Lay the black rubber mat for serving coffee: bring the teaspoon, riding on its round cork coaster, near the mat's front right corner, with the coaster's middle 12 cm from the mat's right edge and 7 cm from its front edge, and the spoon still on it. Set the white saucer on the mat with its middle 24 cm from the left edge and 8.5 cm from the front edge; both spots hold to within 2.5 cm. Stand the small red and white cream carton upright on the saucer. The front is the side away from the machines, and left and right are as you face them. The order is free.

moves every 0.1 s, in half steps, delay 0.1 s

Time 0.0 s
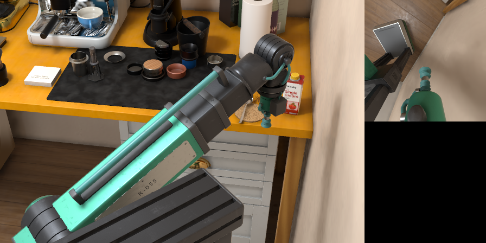C538 R546691494500600499582500557040e527653481

hold
R501504511
R502512528500502500500
R505522550500504500500
R507532571500506500500
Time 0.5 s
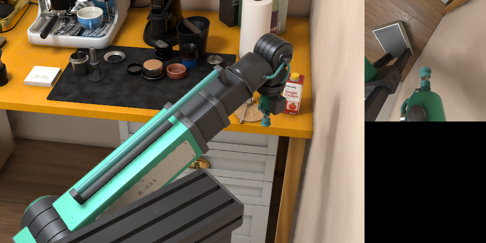C538 R547694500500600499583500556040e528655486

R507538584500510500500
R508540593500512500500
R508542593500512500500
R508542593502514501500
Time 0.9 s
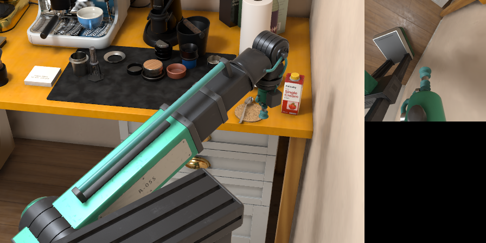C538 R548703519500600499587500549040e531662504

R508542593502516501500
R508542595500516500500
R508542593500516500500
R508542595500518500500
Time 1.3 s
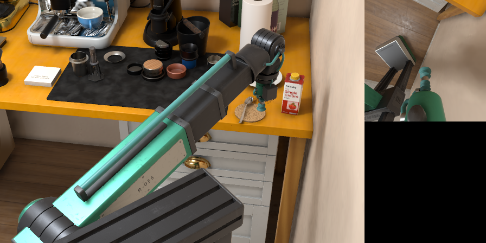C538 R550712539500600499592500539040e534669522

R508542595502518501500
R508542593502518501500
R508542593500518500500
R510542595500518500500
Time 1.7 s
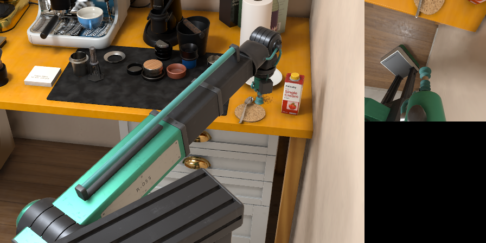C538 R552721560500600499597500526040e536677541

R510542593500516500500
R508542593500516500500
R508546593501514498500
R508552587503512499500
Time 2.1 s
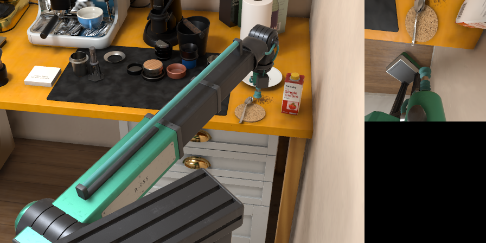C538 R554731580500600499599500514040e539685560

R506560573502510501500
R505570558500510500500
R503566537500508500500
R502552515
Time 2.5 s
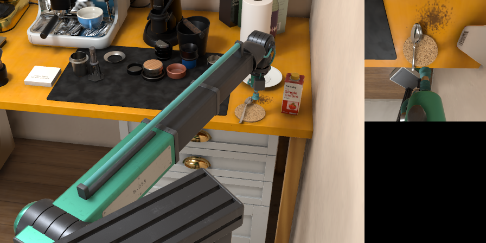C538 R555745593500600499600500507040e541697572

R499530502
hold
R500500500
hold
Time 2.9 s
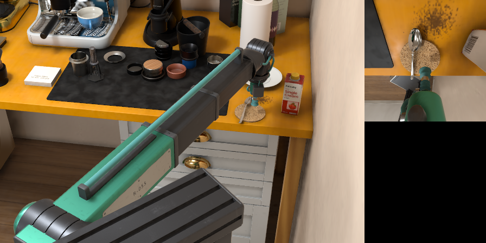C538 R555749593500600499600500507040e541701573

hold
R500510500
R499526502500502500500
R499538504
R499544504
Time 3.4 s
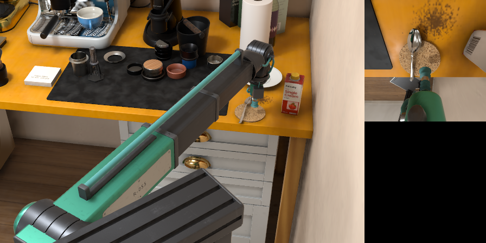C538 R555752594500600499600500506040e541705573

R499536502
R499524502
R500514500
hold
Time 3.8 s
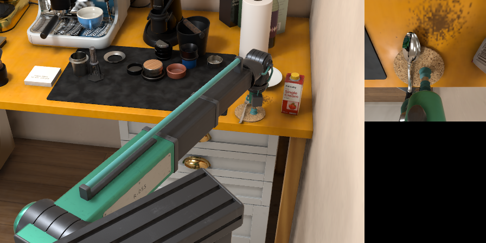C538 R555759594500600499600500506040e541710573

R500504500
R500502500500500500460
hold
hold
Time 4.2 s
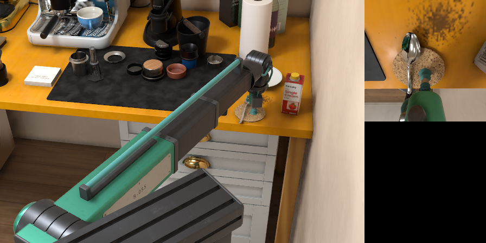C538 R555759594500600500600500506040e541710573

hold
hold
hold
hold
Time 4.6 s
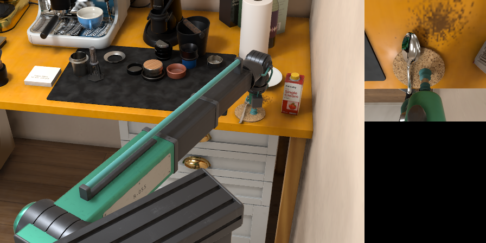C538 R555759594500600500600500506000e541710573

hold
R496486501
R488472505
R462466515
R435472526
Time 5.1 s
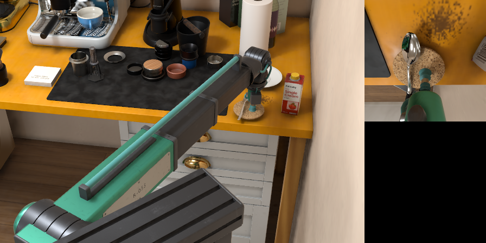C538 R551755595500600500600500506000e538706575

R416484532
R406492538
R402498538
R399500540
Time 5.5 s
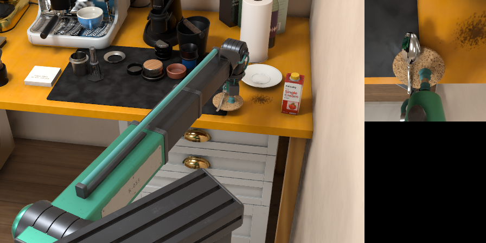C538 R532752603501600499600499506000e520704581

R402504538
R409508536
R430516528
R447522521
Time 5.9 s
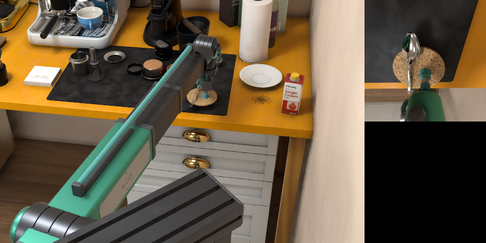C538 R513754610501600499600499506000e504706587

R472524510
R488522505
R499516502
R502510501500500500530
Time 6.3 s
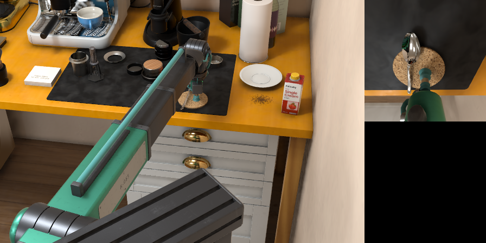C538 R509758612500600500600500506000e500709589

hold
hold
hold
hold
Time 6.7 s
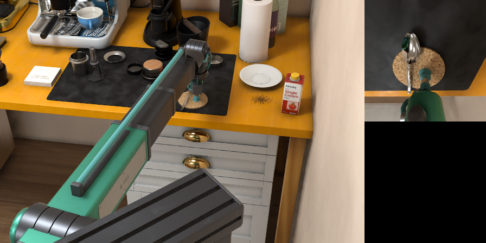C538 R509759612500600500600500506040e500710589

hold
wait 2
R502484501
R506460502
R522440511
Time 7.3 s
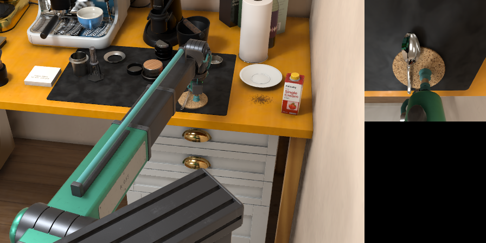C538 R509756612501600500600500506040e501706589

R541430521
R568448536
R588472547
R595492551
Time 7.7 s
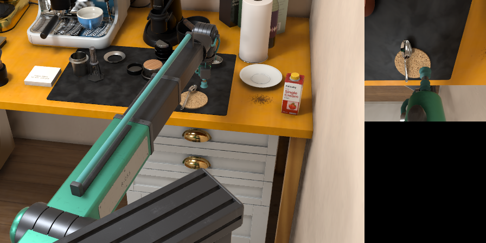C538 R520744618500600500600500506040e513697596

R597498552
R596498549
R596498549
R597498552
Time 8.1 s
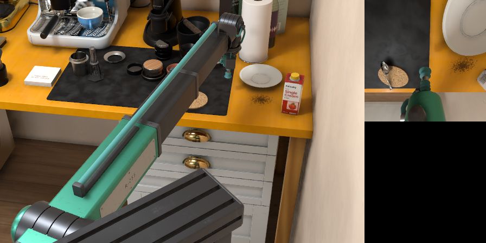C538 R541744629500600499600500506040e533696608

R597500552
R594508548
R583516543
R556526528
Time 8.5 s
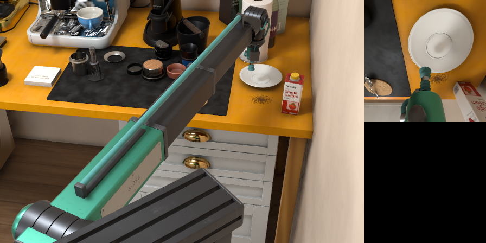C538 R561745640500600499600500506040e551698619

R527530515
R507520504
hold
hold
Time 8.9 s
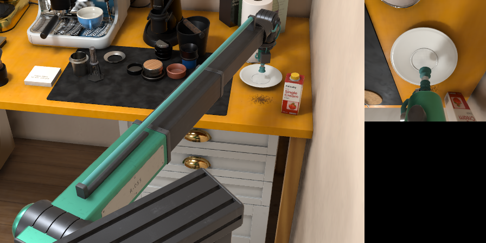C538 R567750643500600499600500506040e555701621

hold
R497516501
R497530503
R499540504
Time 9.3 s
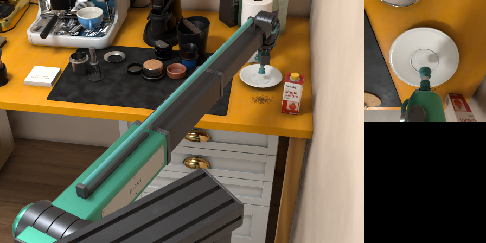C538 R566753643500600499600500506040e554704621

R499538502
R497530501
R497520501
R500510500
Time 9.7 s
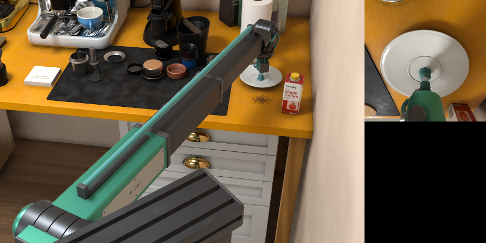C538 R566759643500600500600500506040e554710621

hold
R500504500500500500460
hold
hold
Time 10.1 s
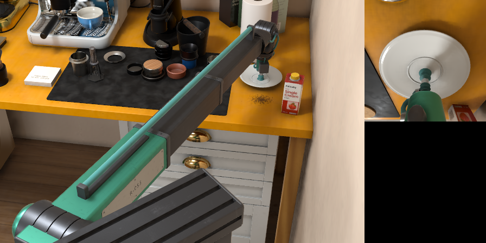C538 R566759643500600500600500506040e554710621

hold
hold
hold
hold
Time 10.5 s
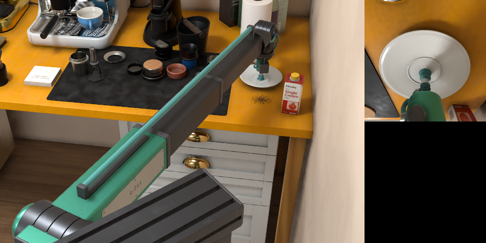C538 R566759643500600500600500506000e554710621

hold
R500486500
R498464499
R492432500
R480414498
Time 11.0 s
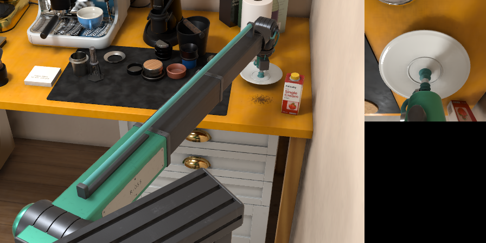C538 R566752643500600500600500506000e553704621

R452420493
R423440491
R405468489
R397486487
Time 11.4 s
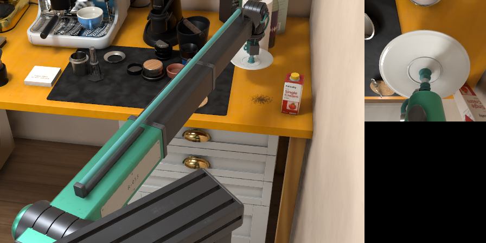C538 R551739641501600500600499506000e540692619

R395496486
R395498486
R393500485
R391500487
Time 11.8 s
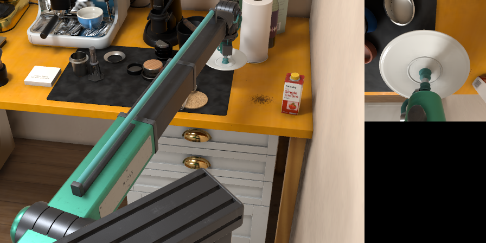C538 R528739638501600500600499506000e519692615

R395498488
R395498486499498502500
R393500485
R395500486
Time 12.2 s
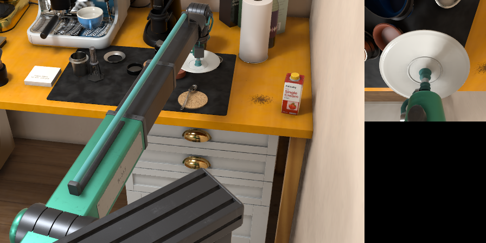C538 R505739635500600499600500507000e498692611

R395498486
R391498487
R395500488
R395500486
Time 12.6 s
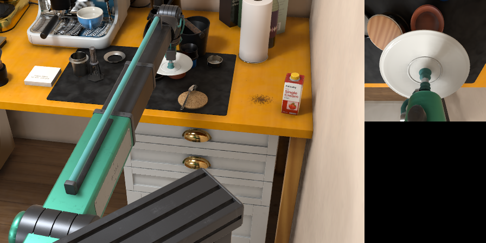C538 R482739632500600500600500507000e477692608

R395498486
R393498485
R397506487
R397516487
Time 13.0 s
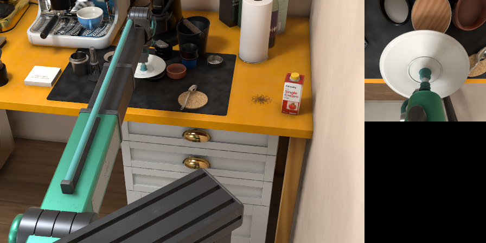C538 R459740629500600500600500507000e457693604

R415540490
R438564491
R464572495
R486562498
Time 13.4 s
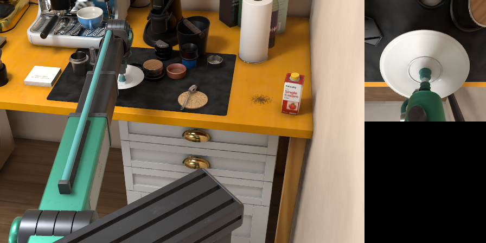C538 R445751627500600500600500507000e445703602

R498546499
R500528500
R500516500
R500510500500502500530
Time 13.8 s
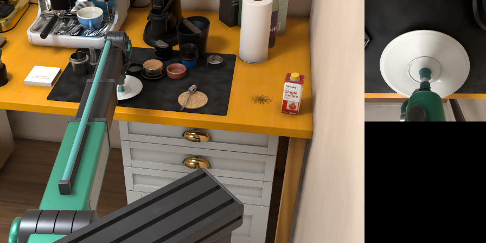C538 R445758627500600500600500507000e444709602

hold
R500510500498500499500
hold
hold
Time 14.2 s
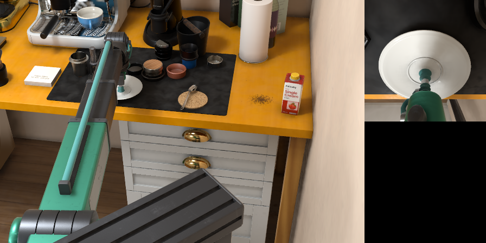C538 R445759627500600499600500506040e444710602

hold
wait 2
R502484501
R504462499
R520438496
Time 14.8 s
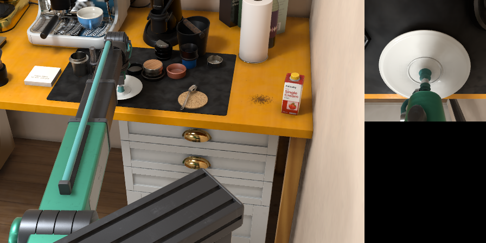C538 R445756627500600499600500506040e444706602

R540424492
R567434488
R587454483
R599468479
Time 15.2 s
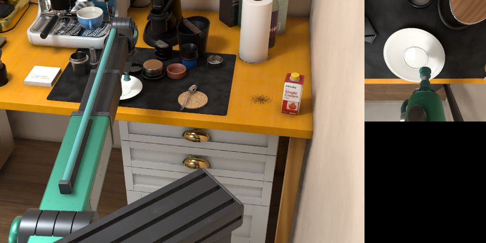C538 R456743625500600499600500506040e456695600

R603472478
R603476480
R603478480
R603478480
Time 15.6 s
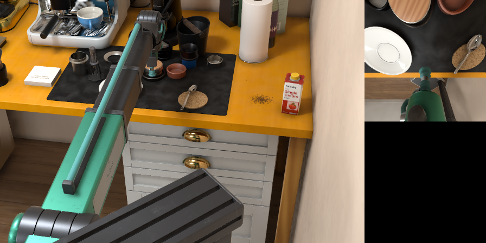C538 R478737620500600499600500506040e476690596

R603476480
R601476479
R603476478
R601478479
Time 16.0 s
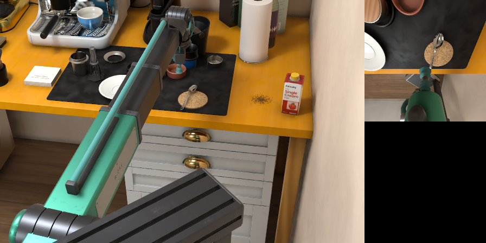C538 R501732616500600499600500506040e496685592

R603476480
R605476479
R603476478
R603476480
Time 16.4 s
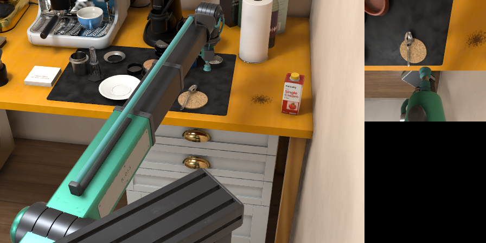C538 R523727611500600499600500506040e516681589

R601478479
R603478480
R605476479
R603476480
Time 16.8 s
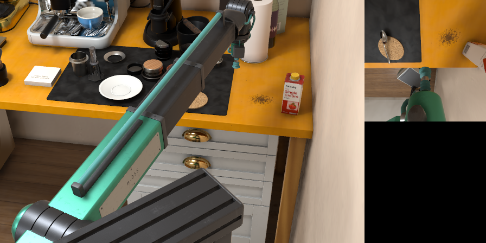C538 R546722607500600499600500506040e536676585

R603474478
R603476478
R601478479
R601482479
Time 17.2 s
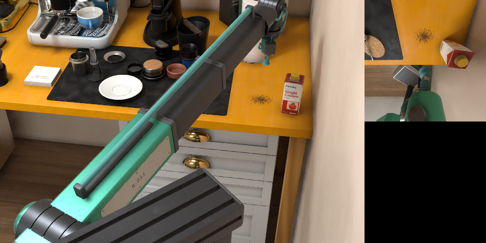C538 R568716602500600499600500506040e557671582

R590488482
R565504487
R538518493
R513514498
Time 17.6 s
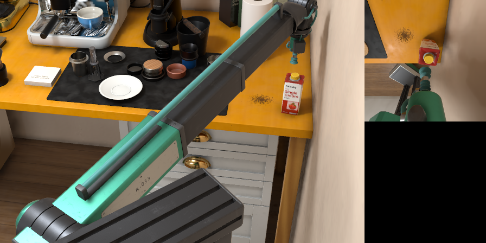C538 R585715599500600499600500506040e570672580

R504504499
R501500498
hold
R498502499
R497514501
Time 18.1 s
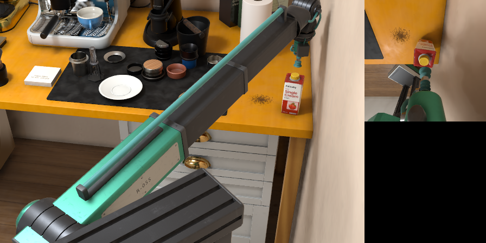C538 R586717599500600499600500506040e570672580

R497528501
R497538501
R497538501
R497532501
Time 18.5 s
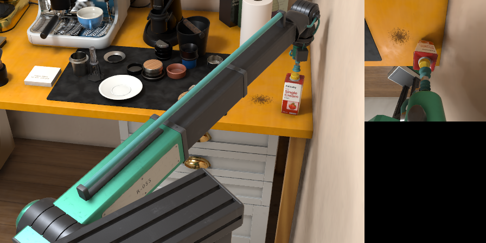C538 R585723599500600499600500506040e570679580

R500522500
hold
R500504500
R500502500502500501460
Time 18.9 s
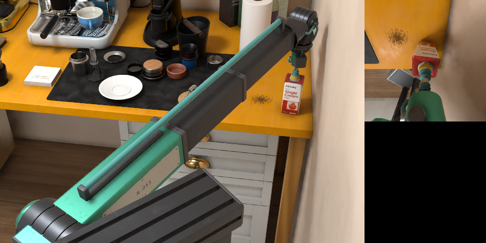C538 R585727599500600499600500506040e570681580

hold
R500502500500500500500
hold
hold
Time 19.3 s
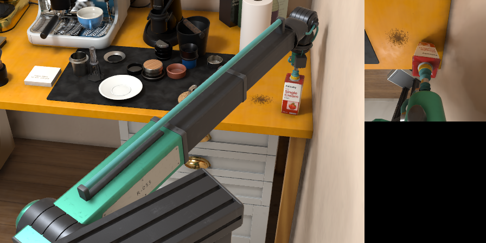C538 R585727599500600499600500506000e570681580

hold
hold
hold
R498482499
R494462500
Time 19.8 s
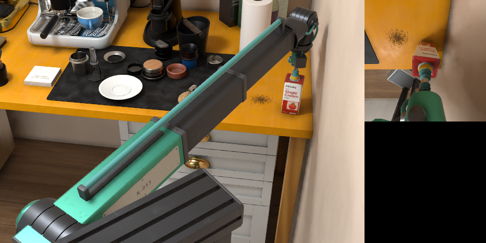C538 R585727599500600499600500506000e570680580

R469444505
R441438513
R414458519
R397478520
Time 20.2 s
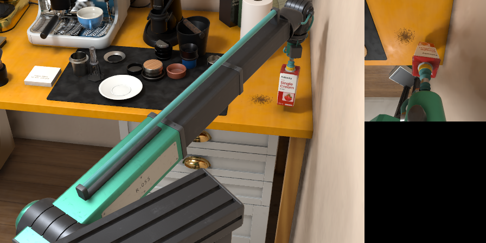C538 R577715601500600499600500506000e559671582

R391494520
R392496523
R392498523
R390498522
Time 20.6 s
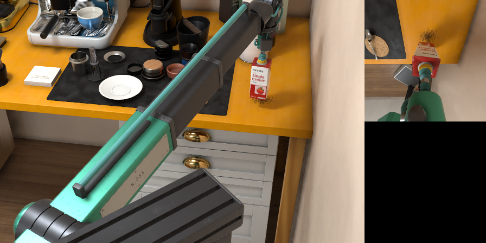C538 R554714605500600499600500506000e538670585

R390498522
R393498521
R395498521
R393498521
